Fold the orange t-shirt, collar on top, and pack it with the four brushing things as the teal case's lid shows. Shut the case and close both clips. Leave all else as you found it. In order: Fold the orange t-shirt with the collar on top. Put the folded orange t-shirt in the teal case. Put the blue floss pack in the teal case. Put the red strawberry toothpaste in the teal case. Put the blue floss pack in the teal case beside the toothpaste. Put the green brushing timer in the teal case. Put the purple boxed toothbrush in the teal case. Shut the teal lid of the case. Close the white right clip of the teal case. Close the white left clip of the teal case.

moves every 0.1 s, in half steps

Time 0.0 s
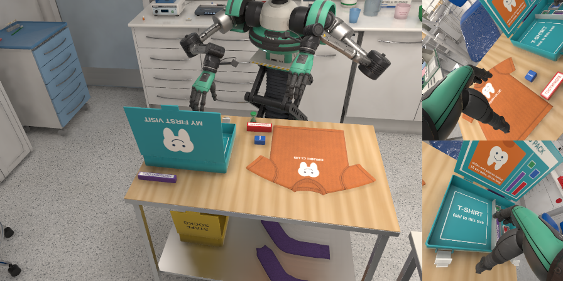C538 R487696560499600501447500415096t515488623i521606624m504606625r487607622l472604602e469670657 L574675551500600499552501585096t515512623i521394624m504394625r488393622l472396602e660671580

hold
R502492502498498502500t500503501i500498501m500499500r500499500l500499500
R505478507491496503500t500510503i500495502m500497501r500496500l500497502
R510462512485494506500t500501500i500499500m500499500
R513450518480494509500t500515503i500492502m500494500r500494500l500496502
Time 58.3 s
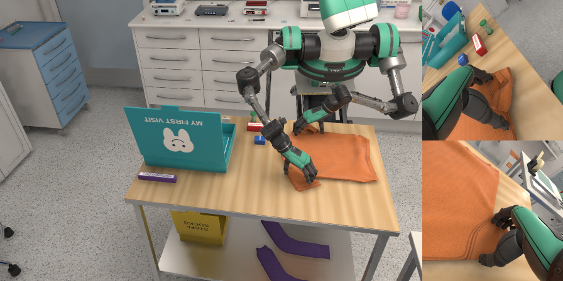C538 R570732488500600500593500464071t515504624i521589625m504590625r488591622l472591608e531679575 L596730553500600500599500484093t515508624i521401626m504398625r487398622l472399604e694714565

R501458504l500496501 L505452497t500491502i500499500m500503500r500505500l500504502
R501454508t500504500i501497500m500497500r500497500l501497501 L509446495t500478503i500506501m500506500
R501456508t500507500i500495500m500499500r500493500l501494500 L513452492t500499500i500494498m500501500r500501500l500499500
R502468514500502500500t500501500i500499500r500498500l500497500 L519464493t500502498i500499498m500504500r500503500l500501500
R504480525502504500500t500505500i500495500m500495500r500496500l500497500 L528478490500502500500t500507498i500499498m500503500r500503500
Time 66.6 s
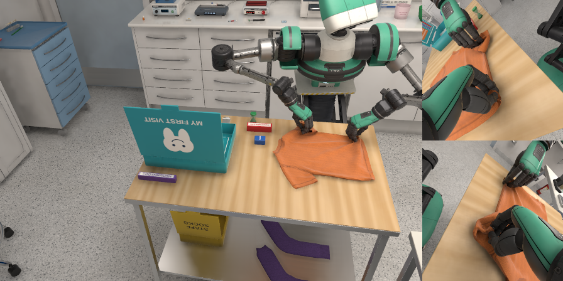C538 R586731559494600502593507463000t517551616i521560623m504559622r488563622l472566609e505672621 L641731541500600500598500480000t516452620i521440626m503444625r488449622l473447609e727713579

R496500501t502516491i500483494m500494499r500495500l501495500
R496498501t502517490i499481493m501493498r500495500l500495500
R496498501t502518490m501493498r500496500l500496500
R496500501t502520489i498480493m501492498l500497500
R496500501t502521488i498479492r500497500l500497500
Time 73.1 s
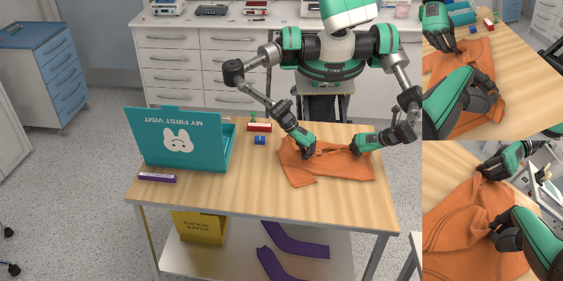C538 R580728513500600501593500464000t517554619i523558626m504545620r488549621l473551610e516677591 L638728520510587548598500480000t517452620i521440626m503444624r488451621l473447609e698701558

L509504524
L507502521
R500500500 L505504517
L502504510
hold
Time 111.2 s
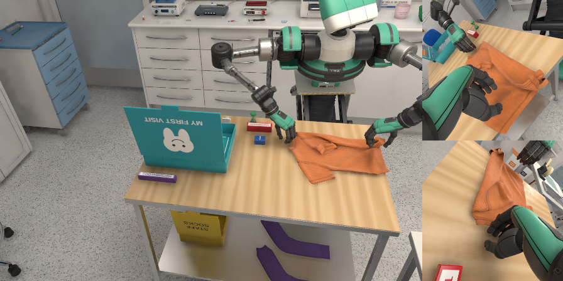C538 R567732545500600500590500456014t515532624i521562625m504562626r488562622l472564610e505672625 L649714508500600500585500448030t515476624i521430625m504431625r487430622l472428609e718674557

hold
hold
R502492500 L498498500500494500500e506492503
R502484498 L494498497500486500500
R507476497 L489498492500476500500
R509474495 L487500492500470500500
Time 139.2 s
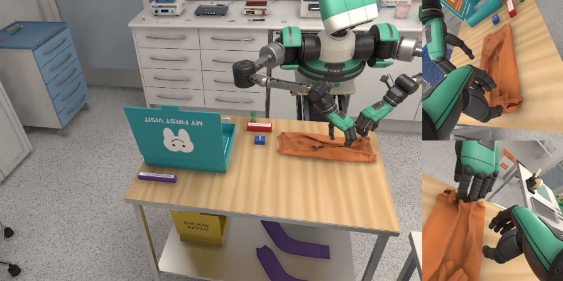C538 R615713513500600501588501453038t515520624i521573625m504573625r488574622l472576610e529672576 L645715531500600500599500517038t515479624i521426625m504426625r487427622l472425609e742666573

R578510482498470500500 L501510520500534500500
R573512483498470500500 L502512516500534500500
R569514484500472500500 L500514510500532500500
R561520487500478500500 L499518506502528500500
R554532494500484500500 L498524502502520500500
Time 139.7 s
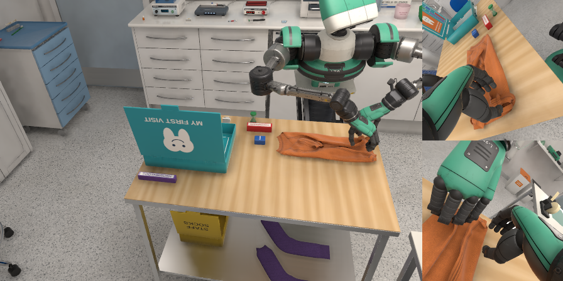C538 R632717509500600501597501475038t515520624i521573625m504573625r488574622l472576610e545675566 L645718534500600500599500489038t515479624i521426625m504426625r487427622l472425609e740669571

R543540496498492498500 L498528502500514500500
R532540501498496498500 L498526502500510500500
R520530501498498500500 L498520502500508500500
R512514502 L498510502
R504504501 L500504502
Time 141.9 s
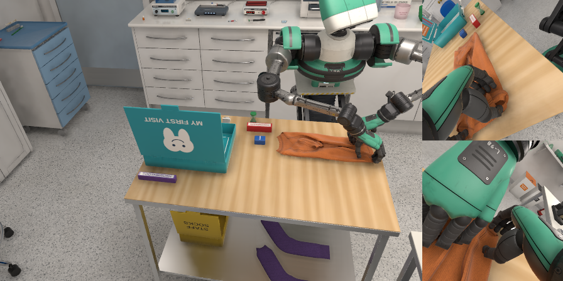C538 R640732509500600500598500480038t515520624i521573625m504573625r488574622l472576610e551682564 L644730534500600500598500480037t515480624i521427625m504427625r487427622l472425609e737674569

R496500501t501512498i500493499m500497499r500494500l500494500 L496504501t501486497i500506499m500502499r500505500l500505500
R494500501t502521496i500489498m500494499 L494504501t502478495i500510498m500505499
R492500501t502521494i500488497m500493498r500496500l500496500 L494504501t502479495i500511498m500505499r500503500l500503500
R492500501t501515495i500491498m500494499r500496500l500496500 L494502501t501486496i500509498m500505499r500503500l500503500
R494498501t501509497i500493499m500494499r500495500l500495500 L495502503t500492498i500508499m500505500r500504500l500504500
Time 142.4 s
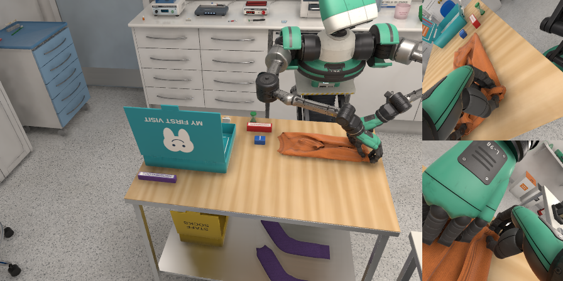C538 R638732509500600500598500480007t517542619i521561623m504566623r488567622l472568610e549682564 L642731535500600500598500480008t517458620i521436624m504433623r487433622l472430609e737674569

R494498501r500496500 L496502501t500494498i500507499m500504500r500504500l500505500
R494498501t500505499i500495499m500496500r500496500l501496500 L496502501t500493498i500507499m500504500r500504500
R494500501t500507498i499494498m500496499r500496500l501496500 L496502501t500492497i500508498m500504499r500504500l500504500
R496500501i499493498m500496500 L495502503t501491497m500504499
R496500501t500508497r500497500l500497500 L495502503i499508498r500503500l500503500
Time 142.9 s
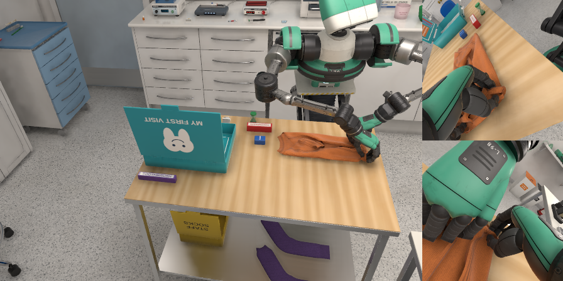C538 R637732510500600500598500480002t517544620i520560624m504561623r488560622l473562610e548682565 L641731535500600500598500480005t517458620i521439624m504437624r487438622l472437609e736674568

R496500501i500492498m500496499 L496502501t501490497m500504500
R496500501t501509497i500491498m500496499r500498500l500498500 L496502501i499509497r500502500l500502500
R496500499 Lt500489496m500504499
Ri500491497m500496499r500498500l500498500 L498502502t501488496i500510497m500504499r500502500l500502500
R498500500t500511496i500490497m500495499r500498500
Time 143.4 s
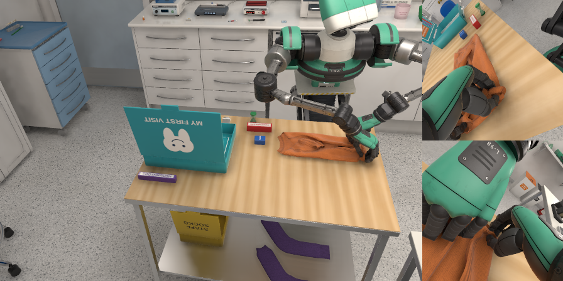C538 R636732510500600500598500480001t517543621i521559625m504560624r488558622l473559610e548682565 L640730535500600500598500480004t517458621i520439624m504439624r487441622l472439609e735674568

Rt500510496l500498500 Lt501488495
Li500511497m501505499r500502499l500501500
Rt500512495i499489496m500495498r500498500l500498500 Lt501487495
R498500500 L498504500
Li499512496m500505498r500502500l500501500
Rm501495498 L498504502t500486494l500502500
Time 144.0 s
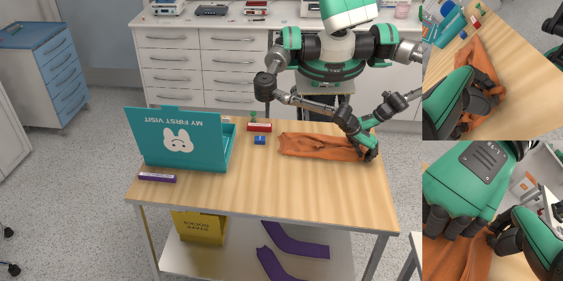C538 R636732510500600500598500480001t517543621i521559625m504559625r488554622l472556610e547682565 L640730535500600500598500480003t517458622i521440625m504440625r487443622l472441609e735674567

Lm500505498
R498500500
hold
Rt501513495
hold
Rm500494498 Lm500505498
Ri500488496r500499500 Lr500501500
R500498500l500499500 L500500500
R498494502 L498496502
R494486501i499487496 L496490501
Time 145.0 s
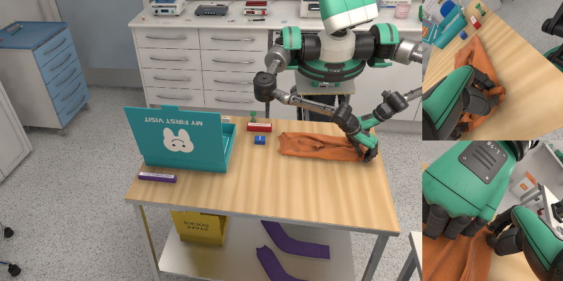C538 R636731510500600500598500480001t517543622i522559625m504559625r488553622l472556610e547682565 L640730535500600500598500480003t517458622i520439625m504440625r487444622l472443609e735674567

R492480501t500514494 L494482501
R491474503m500494497 L492476501
R491474503m500493497r500499500l500499500 L491472503
R490472502t500515494 L491472503
R490472502 L491472503
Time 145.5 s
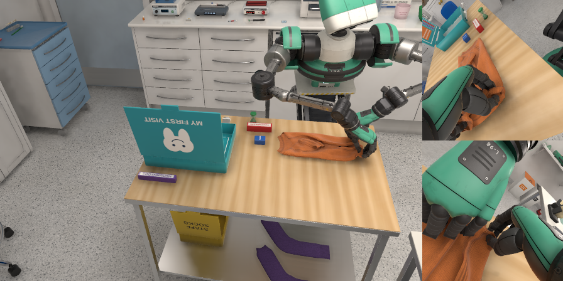C538 R633726510500600500598500480000t517543622i522558626m504558625r488553622l472555610e545680566 L638725536500600500598500480003t517458622i520439625m504440625r487444622l472443609e734672567

R491472503e492482501 L491474503e495484495
R491474503i499487495 L492474501
R494478501 L494478501
R494484501r500499500 L494482501
R496490501i498486495 L496490501
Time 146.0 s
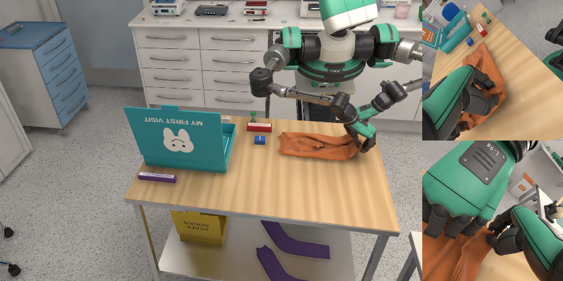C538 R632720511500600500598500480000t517543622i522559626m504558625r488552622l472554610e543676566 L636719536500600500598500480003t517458622i520439625m504440625r487444622l472443609e733669566

hold
L500498500
Rl500499500
hold
hold
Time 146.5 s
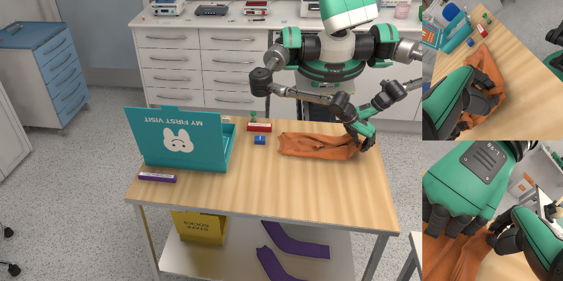C538 R631719511500600500598500480000t517543622i520559626m504558625r488552622l472554610e543676566 L636718536500600500598500480003t517458622i520439625m504440625r487444622l472443609e733669565

R496490501 L496492501
R490482502500500498500 L491482503498500498500
R481470503499500496500 L483470504499500496500t501485494
R473466504499500494500 L475464504499500494500
R467460503499500494500 L469462505499500494500i500513496
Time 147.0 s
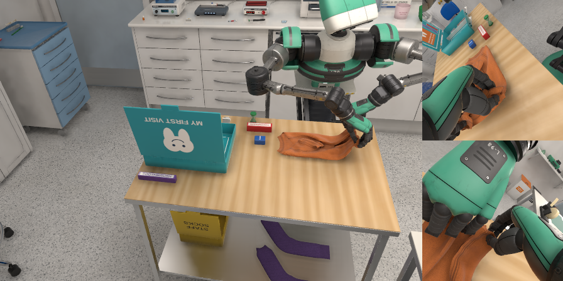C538 R627713511503600499598497480000t517543622i520559626m504558625r488552622l472553610e540675568 L632712537503600500598497480003t517458622i520439625m504440625r487444622l472443609e730667564

R465462505499500494500 L467464507499500494500m501506498r500501500
R463466506499500494500 L464468509499500494500e465474480
R460472508499500494500 L462472508499500494500r500502500l500501500e464470482
R456476509499500494500 L458476510497500491500
R452478509499500492500 L454478509497500491500
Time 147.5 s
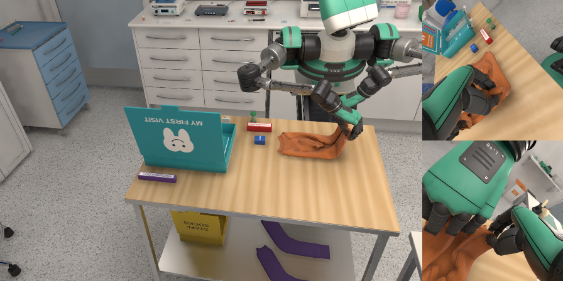C538 R618706513509600498598491480000t517543622i520559626m504558625r488552622l472553610e532674573 L623705539509600498598491480003t517458622i521440626m504441625r487445622l472444609e721660559

R450480511499500492500 L450480511497500493500
R448482510499500492500e463498533 L448482510499500494500t501484493
R448488510499500494500e464496535 L448486510499500494500
R448492510499500494500 L448492510497500491500
R448498510499500492500 L448498510497500493500i499513495
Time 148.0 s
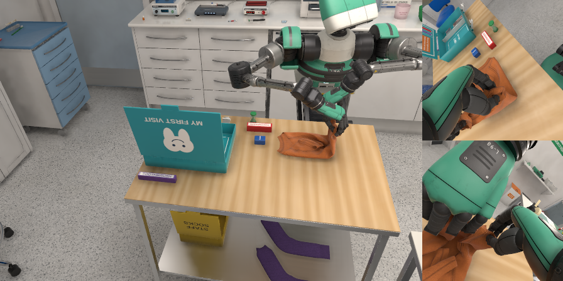C538 R605703516515599497597484480000t517543622i520559626m504558625r488552622l472553610e523675582 L610702541516599497597484480003t517458622i521440626m504441625r487445622l472444609e708655554

R448506512499500492500 L450506513497500493500
R448512510499500492500 L450510511497500493500
R448516510499500494500t501516493 L450516511497500491500e440488493
R450520509499500492500 L450520511497498491500e438492495
R452524509499500492500m500493497 L454522511497500491500e442494497
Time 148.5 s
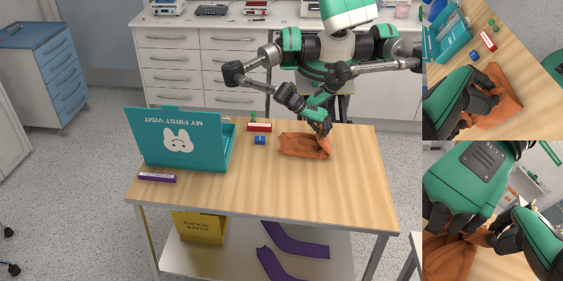C538 R593706518523597495595477480000t517543622i520559626m504558625r488552622l472553610e516678591 L598706544523597496595477481003t517458622i520440625m504441625r487445622l472444609e693653552

R456524508499500492500 L456524509497500493500e446502498
R460528508497500491500 L460528508499500494500e449502500
R465532507497500491500 L464532509499500494500
R469534505499500494500 L471532508497500493500
R477532507501500496500 L479532507497500493500
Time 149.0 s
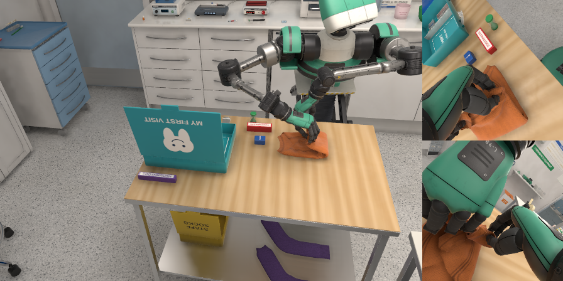C538 R584714520529596494594471481000t517543622i520559626m503558625r488552622l472553610e512680599 L589713546529596494594471481003t517458622i520440625m504441625r487445622l472444609e680654552

R485524504501500496500 L484522502499500496500
R492512501 L492512501
L498504502m500506498
hold
R500500502498500500500
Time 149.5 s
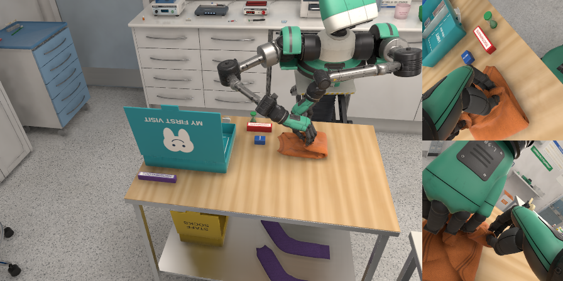C538 R582716520530595494593469481000t517543622i520559626m503558625r488552622l472553610e512681601 L587716546530595494593469481003t517459622i520440625m504442625r487445622l472444609e677655552

R500500502
hold
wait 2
R498502500 L498502500
R496506501 L496506501500500498500
R494510501500500498500 L491512503
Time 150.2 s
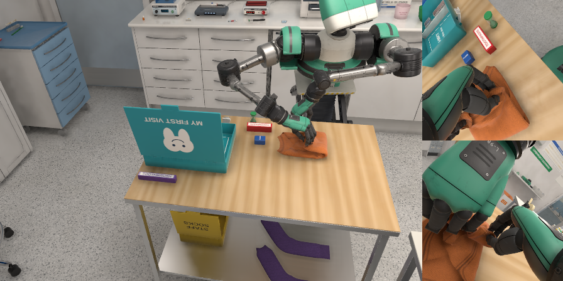C538 R582717520530595494593469481000t517543622i520559626m503558625r488552622l472553610e512682601 L587716546530595494593469481003t517459622i520440625m504442625r487445622l472444609e677656552

R491514503 L491516503498500498500
R490518502500500498500 L490518502498500498500
R490520502498500498500 L490518502t501483493
R490518500 L490518502500500498500e488524498
R491518503498500498500 L491518505498500498500e488526498
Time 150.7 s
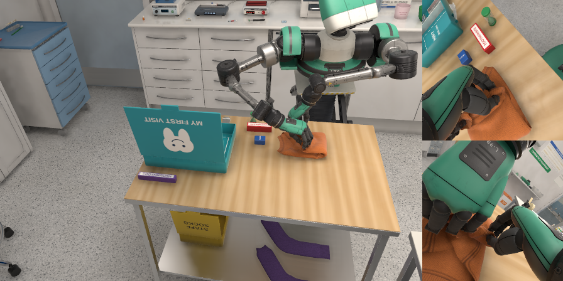C538 R579721521532594493592467481000t517543622i520559626m503558625r488552622l472553610e511683603 L585720546532594494593467481003t517459623i520440625m504442625r487445622l472444609e673658553

R494514501500500498500 L493516503i500513496r501501499l501501500e488524498
R496510501500500498500 L496510501e494516499
Le496516497
L500500500500500500500i500514495m500506497r500501500
hold
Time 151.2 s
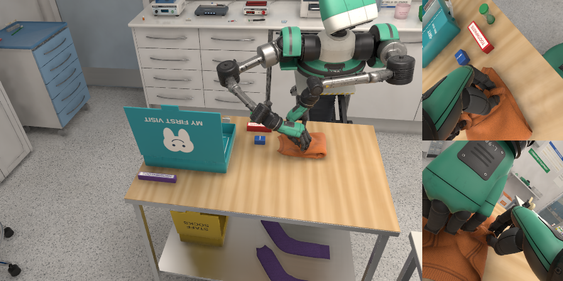C538 R579724521533594493592466481000t517543622i520559626m503558625r488552622l472553610e511684603 L584723547533594493592466481003t517459623i521441626m504442625r488446622l473445609e672663552

hold
L500500502
hold
hold
L500500502
Lt501482492
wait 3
R498498500501500504500t501513495i500487495m501494498r500501500l500501500 L498498502501500504500t500485494i499512496m500505498
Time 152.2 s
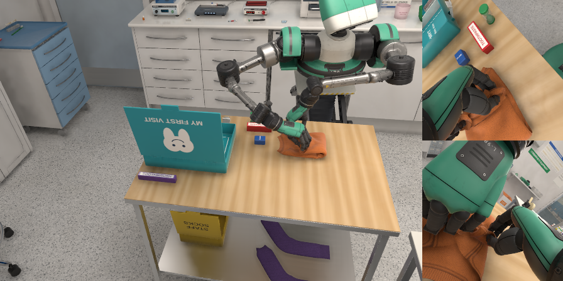C538 R579724521533594493592466481000t517543622i520559626m503558625r488552622l472553610e511684603 L584723547533594493592466481003t517459623i521441626m504442625r488446622l473445609e672663552

R496496501501500508500t500503499i500493497m501497499r500504500l500504500e501488496 L498496502503500509500t499495498i500506498m500502499r500497500l499496500e513514496
R496496501502500512500t499491502i501501499m501503500r500508500l500510500 L496496501502500510500t498506501i500499499m500497500r500492500l500494500
R496496501502500512500t498491502m500501499l499507500 L496496501502500510500t498507501m500498500r500493500l500493500
R496498501502500512500t498485502i500508500m500508500r500509500l499510500 L493498503502500512500t498513501i500493500m501493500r500491500l500491500
R494498501502500510500t499493501i500504500m500502500r500504500l501503500 L494498501502500512500t499508501i500497500m500497500r500497500l500496500
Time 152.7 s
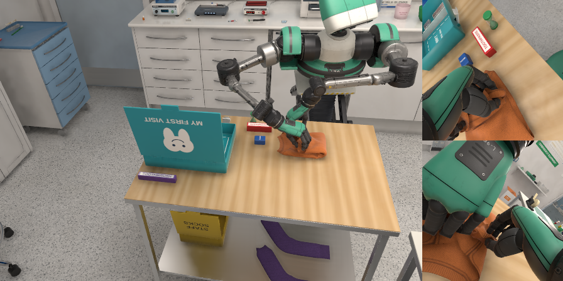C538 R577723521525597495595475481012t515534624i521561625m504561625r488560622l471563610e511682602 L582723547525597495595474481013t515467624i521439625m504439625r488438622l473437609e675666551

R493498503502500510500t500492500i500507500m500507500r500508500l501507500 L494500501502500512500t500508500i500494500m500494500r500494500l500493500
R491498503502500512500t500499500i500501500m500502500r500503500l501502499 L491500503502500512500t500502500i500498500m500498500r500497500l500497500
R491498503502500512500t500495500i500506500m500506500r500507500l500506500 L491500503502500512500t500504500i500494500m500495500r500494500l500494500
R490498502502500512500t500498500i500502500m500502500r500502500l500503500 L490498502502500512500t500502500i500497500m500497500r500497500l500497500
R490498502502500512500t500495500i500506500m500506500r500506500l500506500 L490498502502500510500t500505500i500495500m500495500r500495500l500495500
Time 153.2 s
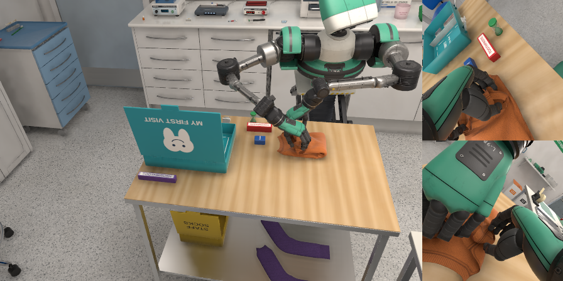C538 R574723522515599497597485480027t515526624i521568625m504568625r488569622l472570610e511680601 L580723548515599497597485480028t515475624i521431625m504432625r487431622l473429609e678669551

R490500502502500512500t500498500i500502500m500502500r500502500l500502500 L489500504502500510500t500502500i500498500m500497500r500498500l500497500
R490500502502500510500t500495500i500505500m500505500r500505500l500505500 L490500502502500510500t500504500i500496500m500496500r500496500l500496500
R489498504502500510500l500503500 L488500502502500512500l500497500
R488498502502500512500 L488498502502500512500
R487500504502500512500 L487500504504500513500
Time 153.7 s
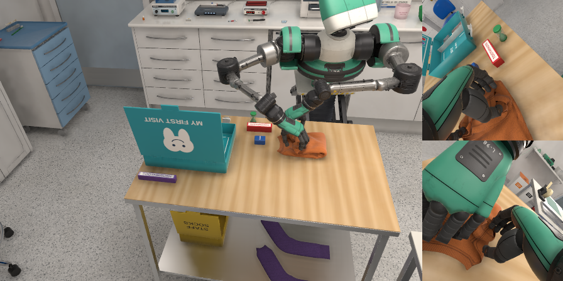C538 R571723523505600499598495480038t515521624i521573625m504573625r487574622l472576609e511679601 L576723548505600499598495480037t514479624i521427625m504427625r487426622l472424609e680672551

R485502504502500512500 L485500504502500512500
R485500504502500512500 L483502504502500512500
R483500504502500512500 L483502505502500512500
R481502503502500510500 L481502505502500512500
R477504507502500510500 L477504507502500510500
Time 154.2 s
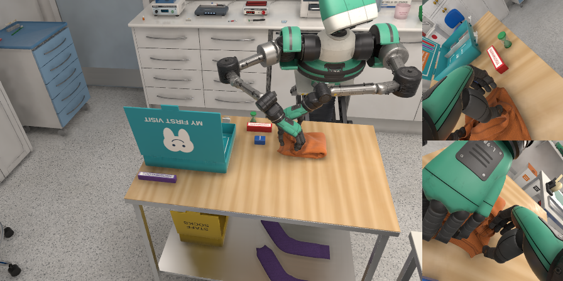C538 R567724523495600501598505480038t515520624i521574625m504574625r487574622l472576609e511678600 L572723549494600501598506480037t514479624i521427625m504427625r487426622l472424609e681676551

R475504506502500510500 L473506506502500510500
R481504505 L481504503
hold
hold
hold
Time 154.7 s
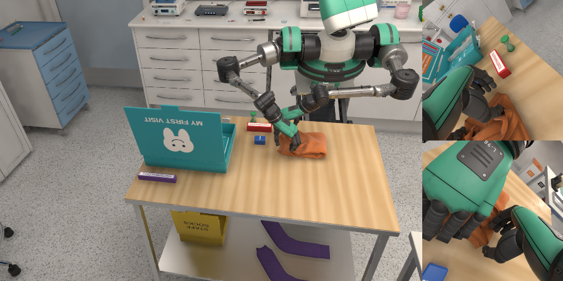C538 R563725524490600502597510480038t515520624i521574625m504574625r487574622l472576609e511678601 L568724550490599502597510480037t514479624i521427625m504427625r487426622l472424609e679678551

hold
L500498502
hold
L500498500
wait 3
R502480500500500498500 L502484500498498498500
R502460498499500494500t500499500i500501500m500501500r500501500l500501500 L506466501499498494500e496466497
R505440497498500488500 L510446500498496488500
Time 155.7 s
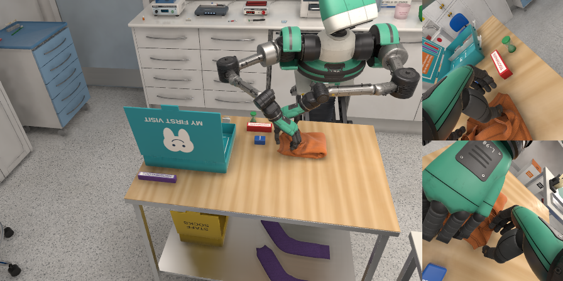C538 R563721524492600502598508480038t515520624i521574625m504574625r487574622l472576609e511677601 L569721550492600502598508481037t514479624i521427625m504427625r487426622l472424609e679676551

R506440499496500485500t500498500i500502500m500502500r500502500l500502500 L516442500498494484500
R512454500498500488500i500501500m500501500 L528446500498490488500
R518474499t501497500i500502500m500502500r500502500l500502500e501490494 L541458498499488494500
R527488496 L559466495498486498500
R531490497t500498500i500502500m500502500r500502500l500502500 L573470497500486498500
